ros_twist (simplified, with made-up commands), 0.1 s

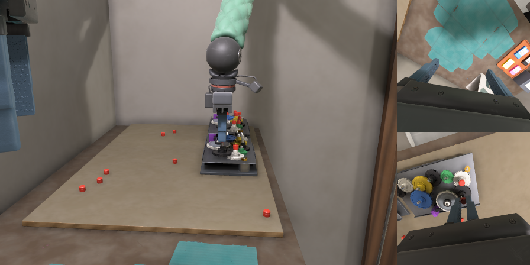R 333 -510 905, 0 0 -100, 42 91 0, 13. L 739 -13 1093, 0 0 -100, 0 100 0, 110. Base. Camera 693 296 1153, -33 -91 -26, -94 34 0

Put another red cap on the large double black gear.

right_twist: {linear: {x: 0.000, y: 0.000, z: 0.000}, angular: {x: 0.00, y: 0.00, z: 0.00}}
right_gripper: {position: 0.000}
left_twist: {linear: {x: 0.000, y: 0.000, z: 0.000}, angular: {x: 0.00, y: 0.00, z: 0.00}}
left_gripper: {position: 0.110}
cmd_vel: {linear: {x: 0.000, y: 0.000}, angular: {z: 0.00}}
